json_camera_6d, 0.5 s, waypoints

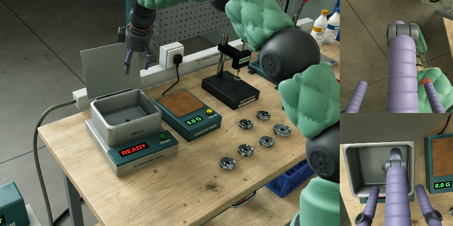R -117 -158 1196, -20 62 76, 49 -61 63, 67. L -50 305 277, -5 80 60, -60 -51 62, 102. Camera 874, 5 -80 -60
{"right": {"position": [-0.117, -0.158, 1.196], "rotation": [-0.850, -0.493, 0.188, 0.490, -0.606, 0.627], "gripper": 0.067}, "left": {"position": [-0.050, 0.305, 0.277], "rotation": [-0.799, 0.328, -0.505, -0.600, -0.505, 0.620], "gripper": 0.102}}

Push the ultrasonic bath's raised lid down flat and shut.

{"right": {"position": [-0.131, -0.239, 1.225], "rotation": [-0.820, -0.566, 0.087, 0.507, -0.646, 0.571], "gripper": 0.070}, "left": {"position": [-0.050, 0.305, 0.278], "rotation": [-0.798, 0.327, -0.506, -0.600, -0.506, 0.620], "gripper": 0.102}}
